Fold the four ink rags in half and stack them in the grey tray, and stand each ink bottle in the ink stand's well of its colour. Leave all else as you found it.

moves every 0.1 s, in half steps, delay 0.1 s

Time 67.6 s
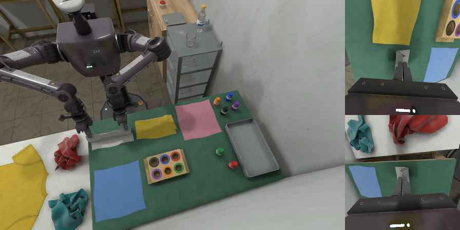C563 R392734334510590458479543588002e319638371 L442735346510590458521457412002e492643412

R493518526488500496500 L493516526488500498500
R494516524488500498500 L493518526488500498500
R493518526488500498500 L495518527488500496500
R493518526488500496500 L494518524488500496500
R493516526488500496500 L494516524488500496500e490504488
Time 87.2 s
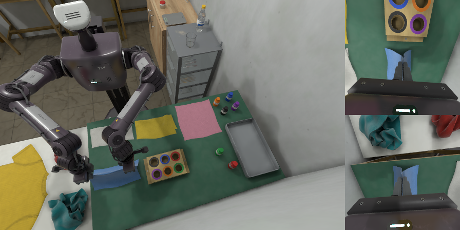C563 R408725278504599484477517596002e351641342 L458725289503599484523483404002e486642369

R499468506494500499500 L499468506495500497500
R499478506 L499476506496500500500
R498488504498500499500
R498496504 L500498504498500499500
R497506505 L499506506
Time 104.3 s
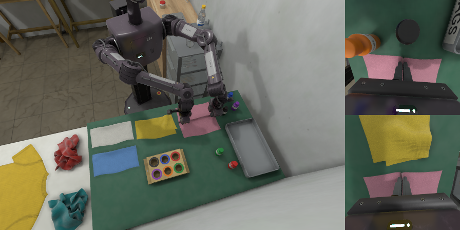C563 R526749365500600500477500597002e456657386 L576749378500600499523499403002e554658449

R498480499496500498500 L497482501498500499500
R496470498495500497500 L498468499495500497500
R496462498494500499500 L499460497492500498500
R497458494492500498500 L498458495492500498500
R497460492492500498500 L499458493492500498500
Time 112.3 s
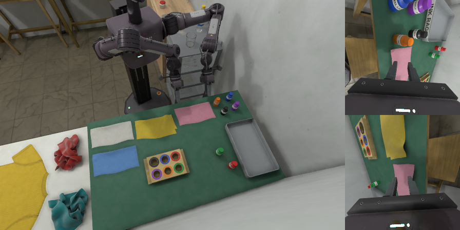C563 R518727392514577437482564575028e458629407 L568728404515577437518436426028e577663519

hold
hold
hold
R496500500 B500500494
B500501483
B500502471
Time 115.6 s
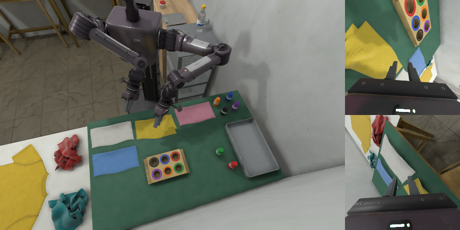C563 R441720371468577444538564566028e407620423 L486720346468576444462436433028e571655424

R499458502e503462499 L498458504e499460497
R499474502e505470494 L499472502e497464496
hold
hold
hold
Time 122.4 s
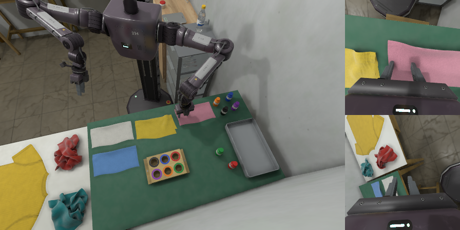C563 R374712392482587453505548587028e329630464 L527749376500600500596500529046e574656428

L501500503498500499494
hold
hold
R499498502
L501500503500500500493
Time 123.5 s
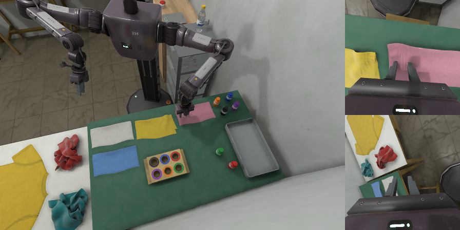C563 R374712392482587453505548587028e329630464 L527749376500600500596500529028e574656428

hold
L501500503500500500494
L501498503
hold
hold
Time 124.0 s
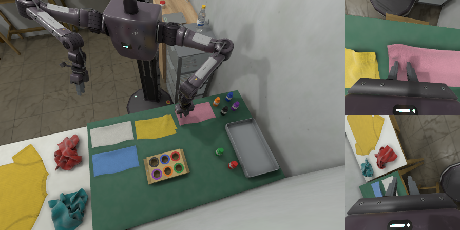C563 R374712392482587453505548587028e329630464 L528749376500600500596500529022e574656428

L499498502500500500494
hold
hold
L499498502500500500492
L499498502500500500492
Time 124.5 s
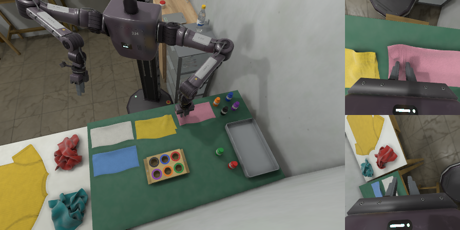C563 R374712392482587453505548587028e329630464 L528748376500600500596500529006e574656428

L499498502500500500495
hold
hold
hold
hold
hold
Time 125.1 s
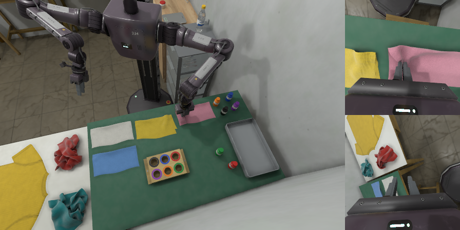C563 R374712392482587453505548587028e329630464 L527748376500600500596500529002e574656428

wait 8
L502500501
hold
hold
hold
L499502502498500499511
hold
hold
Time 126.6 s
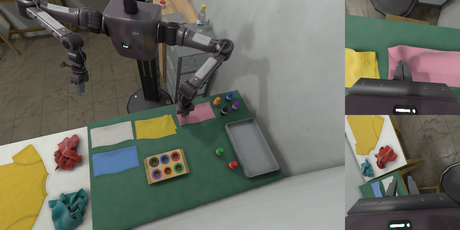C563 R374712392482587453505548587028e329630464 L528748376500600500596500529002e574656428

hold
L500498500500500500507
hold
L499500502500500500507
hold
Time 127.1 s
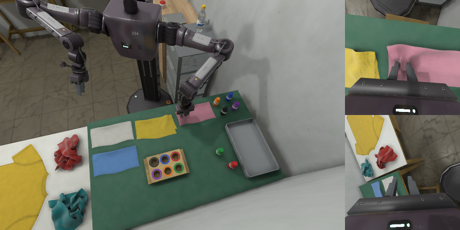C563 R374712392482587453505548587028e329630464 L528749376500600500596500529026e574656428

L501500503500500500507
hold
L499500502500500500507
hold
L499498502500500500507
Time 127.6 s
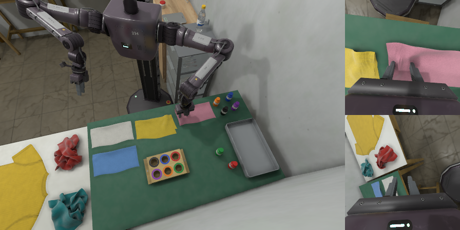C563 R374712392482587453505548587028e329630464 L528749376500600500596500529041e574656428

hold
L499500502
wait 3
L499498502
L499494502
L499488502
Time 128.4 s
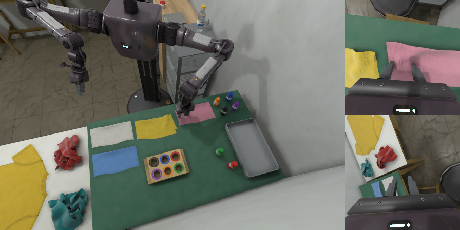C563 R374712392482587453505548587028e329630464 L528748376500600500596500529048e574656428

L499482502
L498482504
L500488504
hold
hold
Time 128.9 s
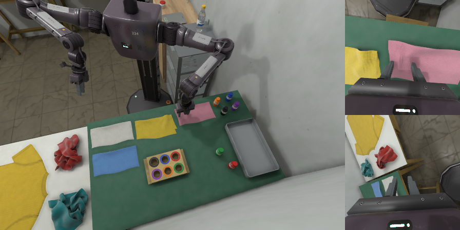C563 R374712392482587453505548587028e329630464 L528745376500600500596500529048e575656429

hold
L494500499501500498500
L486502497500500496503e488484476
L477502497500500496500
L473502495501500494504
L479506498503500495500
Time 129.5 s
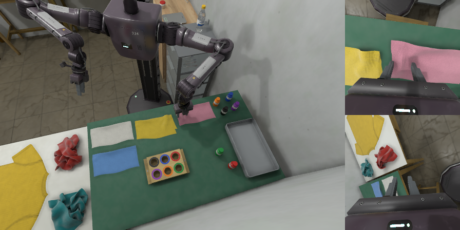C563 R374712392482587453505548587028e329630464 L524746375503600500596497529048e571653422

L485508499502500496500
L491510500
L496510503
L501508503
L501504503
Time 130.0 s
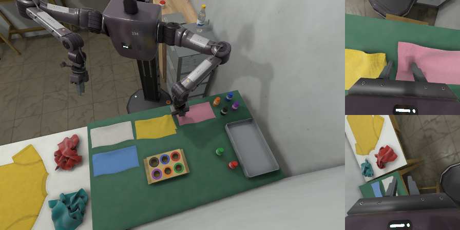C563 R374712392482587453505548587028e329630464 L521749375505600502596495529052e569653419

L499502502
hold
L499502502500500500495
hold
hold
hold
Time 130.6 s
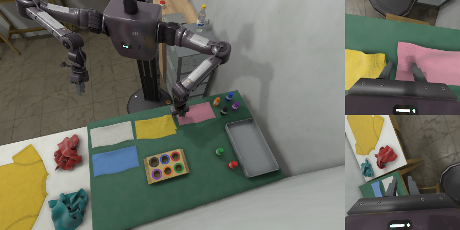C563 R374712392482587453505548587028e329630464 L521749374505600501596495529046e569653419

L503502504501500498494
L505502503
L507502504501500498493
L511502506
L511500506500500496494
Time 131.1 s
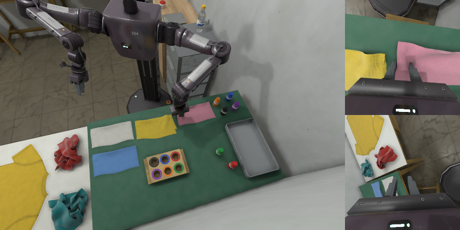C563 R374712392482587453505548587028e329630464 L522749375505600501596495528034e569653419

L511500506
L509502505502500496493
L509502505
L511502506500500496494
L512502504500500496500
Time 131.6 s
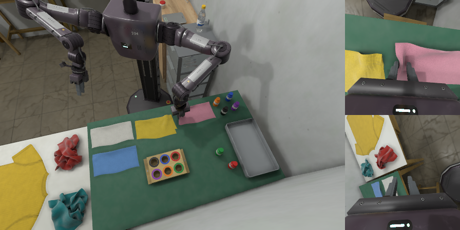C563 R374712392482587453505548587028e329630464 L524749375508600502596492528017e569653419

L512502504502500496492
L512502504502500496492
L509502505500500496500
L511500506500500496495
L511500506
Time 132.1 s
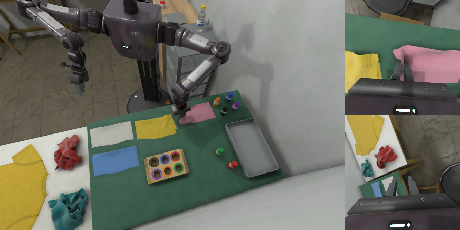C563 R374712392482587453505548587028e329630464 L526749376511599503595489528003e569653419

L509500505
L509500505
hold
hold
L503502504500500500500
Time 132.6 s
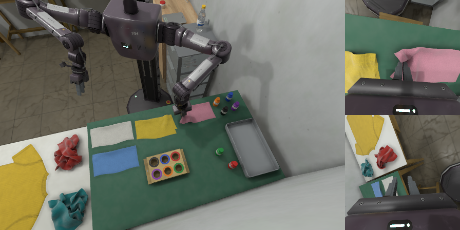C563 R374712392482587453505548587028e329630464 L527748376511599503595489528003e570653420

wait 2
L504498502
L504496502
L501494503
L501494503
L501488503498500504500
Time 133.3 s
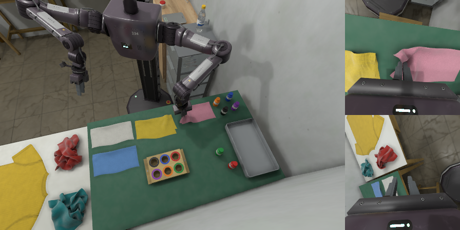C563 R374712392482587453505548587028e329630464 L527747376511599503595488528002e570653420

L499482502495502506500
L499480502495504506500
L502478501495504506500
L502478501495504506500
L501482503495502504500
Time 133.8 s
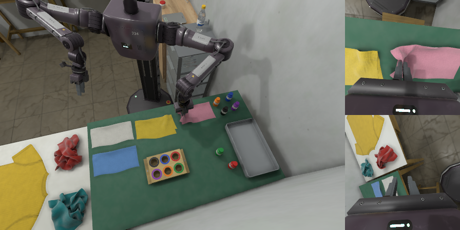C563 R374712392482587453505548587028e329630464 L528742376505600498597495526002e574654427

L499488502496500503500
hold
hold
hold
L503502504
L505506503503500499500
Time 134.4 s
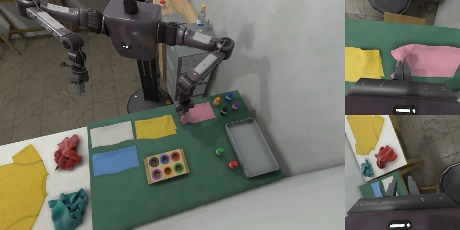C563 R374712392482587453505548587028e329630464 L527741376504600496597497526002e575655429

L509510505504500497500
L512512504504500497500
L512512504504500497500
L511512506505500498500
L509512505
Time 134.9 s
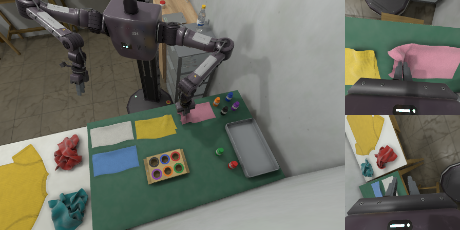C563 R374712392482587453505548587028e329630464 L530744377506600500596494526002e574655427

L505510503
L501508503
L501508503
L501506503
L499504502500500500511
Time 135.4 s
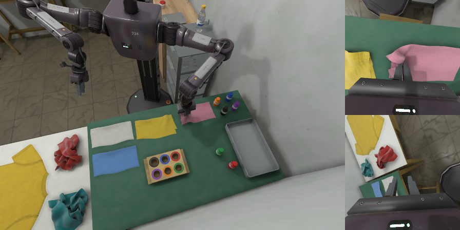C563 R374712392482587453505548587028e329630464 L532747377506600501596493525002e574655427

hold
hold
hold
L501500503500500500513
L503500504
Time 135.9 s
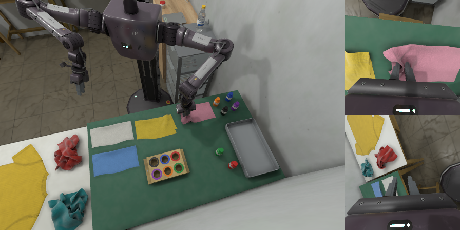C563 R374712392482587453505548587028e329630464 L531747377506600502596493525020e574655427

L503498504500500500511
L503498504
L503498504500500500514
L503498504
L503498504
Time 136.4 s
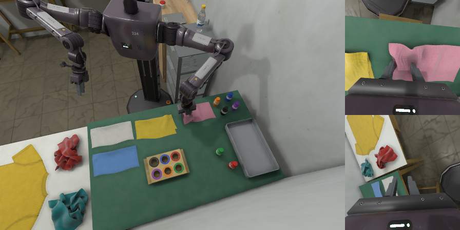C563 R374712392482587453505548587028e329630464 L532748377506600502596493526051e574656428

hold
L503500504
hold
hold
hold
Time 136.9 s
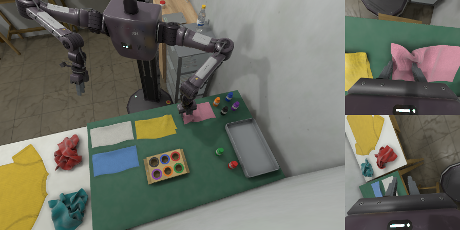C563 R374712392482587453505548587028e329630464 L533748378506600502596493525051e574656428

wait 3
L504498502499500497500
L508496502501500494500
L510496503501500494500
L510498503501500494500
hold
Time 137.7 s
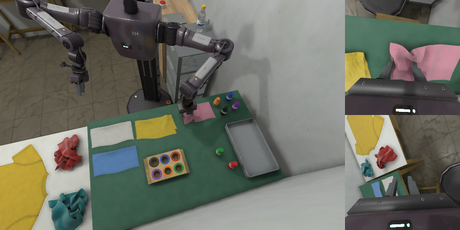C563 R374712392482587453505548587028e329630464 L535747378510599502596490525051e574655427

L501502503501500498500
L501504503
L499504502
L495502502
L491502500
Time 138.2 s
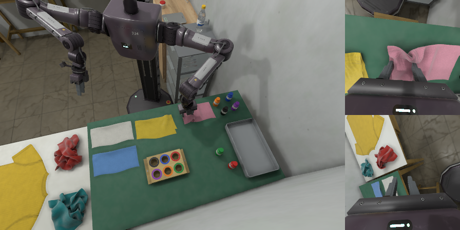C563 R374712392482587453505548587028e329630464 L535748378512599503596488525051e573655426

L487502500e490490484
L483502498
L481502497
L483502498
L483502498
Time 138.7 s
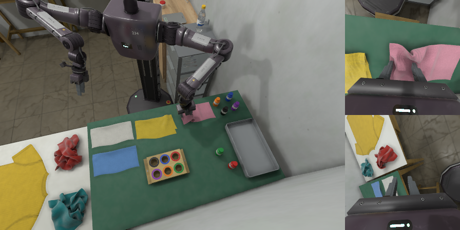C563 R374712392482587453505548587028e329630464 L532748377512599503596488526051e572654423

L481502497
L481502497
L481502497
L483502498
L483502498
